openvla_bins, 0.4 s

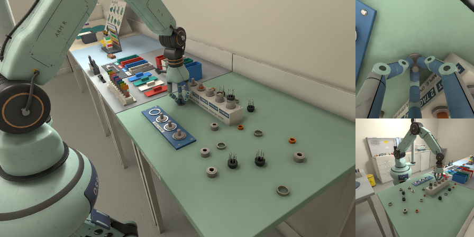R 11 -80 995, 12 83 55, 86 -36 36, 9, tips 0 -11 147, 11 6 147, -12 7 147. Base. Camera 497, -11 -83 -54

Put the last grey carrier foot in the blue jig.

128 128 128 128 127 128 0 128 133 125 120 124 123 135 124 123 128 128 128
